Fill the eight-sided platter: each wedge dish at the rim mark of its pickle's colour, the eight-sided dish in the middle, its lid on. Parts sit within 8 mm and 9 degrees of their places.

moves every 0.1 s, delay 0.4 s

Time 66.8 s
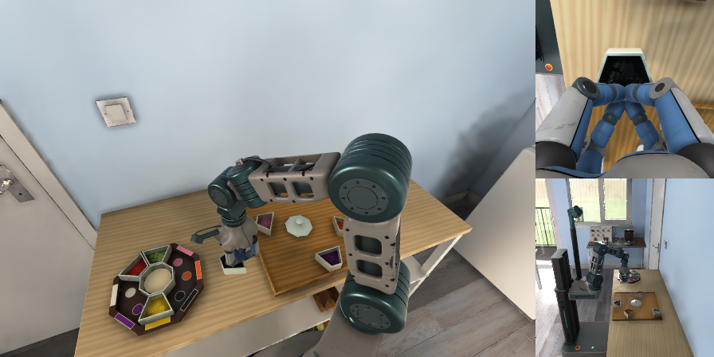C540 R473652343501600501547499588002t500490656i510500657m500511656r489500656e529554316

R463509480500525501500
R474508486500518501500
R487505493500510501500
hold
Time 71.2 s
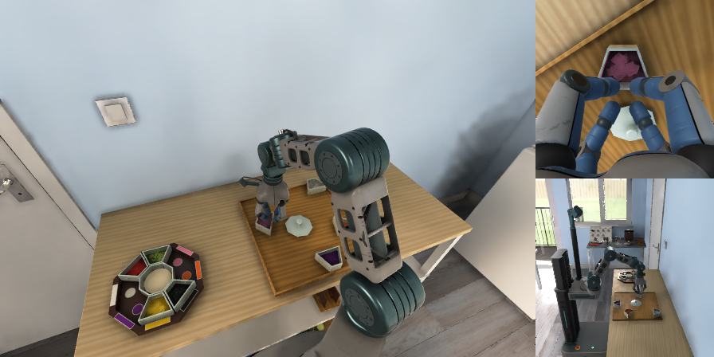C540 R502661391499600500581501559024t500479657i522500657m500522657r478500657e534562336

R500514499e498507504
R500516499
R502513499t500503500i496500500m500496500r504500500
R501508499
R500503500t500503500i496500500
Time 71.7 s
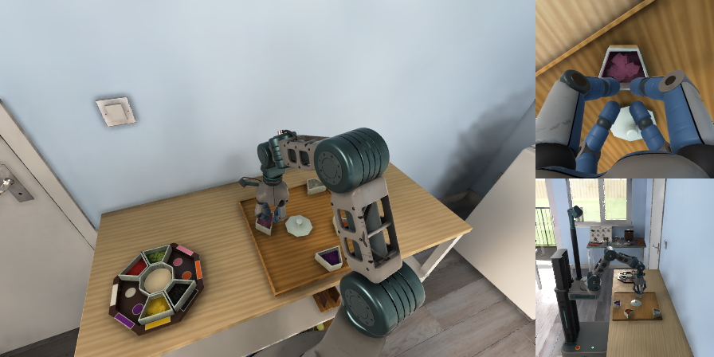C540 R502663391500600500581500559024t500479657i522500657m500522657r478500657e534563337

Rt500503500i496500500m500496500r504500500
Rt500503500i496500500m500496500r504500500
Rt500504500i496500500r504500500
Ri495500500m500496500r504500500
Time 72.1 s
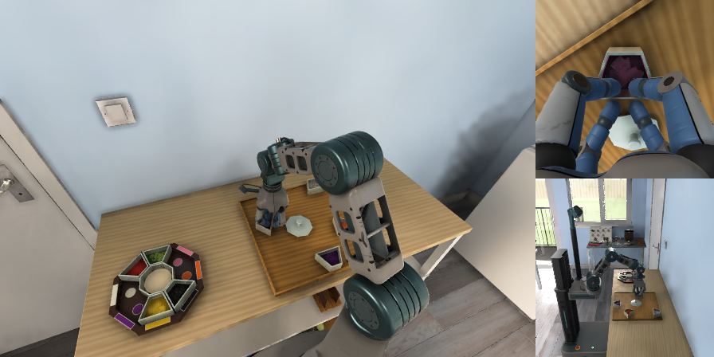C541 R502668391500600500581500559019t500481657i519500657m500519657r481500657e533564338

Rt500504500i495500500m500496500r504500500
Ri501500500m500496500r505500500
Rt500504498i492500496m500493496r507500496
Rt500515491i474500483m500476484r524500484
